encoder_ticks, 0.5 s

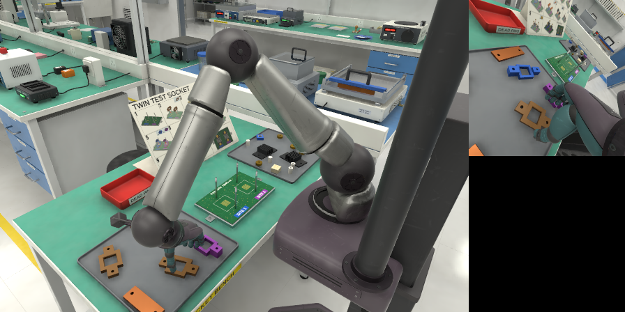R joints -34 48 33 104 -52 75 165, 335 272 53, 0 0 -100, 37 -93 0, 68, tips 15 5 124, 21 88 126, 4 88 125, -12 89 122, -27 89 109. Torso joints 678. Base. Camera -96 616 680, 52 -67 -53, -79 -62 1
1660,2588,2419,3231,1455,2902,3925,68,15,5,124,21,88,126,4,88,125,-12,89,122,-27,89,109,678,0,0,2048

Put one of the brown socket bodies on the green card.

1658,2597,2417,3229,1450,2898,3929,68,15,5,124,21,88,126,4,88,125,-13,89,122,-27,91,109,674,0,0,2048
